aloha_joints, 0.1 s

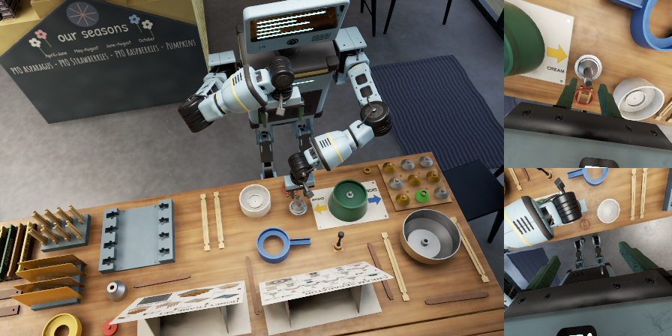R joints 131 22 -67 100 -61 115 -91, 357 -78 494, 0 0 -100, 0 -100 0, 110. L joints 111 4 -110 88 94 -70 83, 438 -35 122, 0 0 -100, 1 -100 0, 40. Torso joints 474. Base. Camera 1189 -226 1469, -56 2 -83, 15 98 -8
[1.934, 0.075, -1.922, 1.540, 1.645, -1.228, 1.450, 0.36, 2.284, 0.382, -1.176, 1.740, -1.057, 2.002, -1.590, 1.00, 0.474, 0.000, 0.000, 0.000]

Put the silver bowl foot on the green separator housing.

[1.903, 0.066, -1.937, 1.521, 1.619, -1.209, 1.448, 0.36, 2.284, 0.382, -1.176, 1.740, -1.056, 2.002, -1.589, 1.00, 0.474, 0.000, 0.000, 0.000]
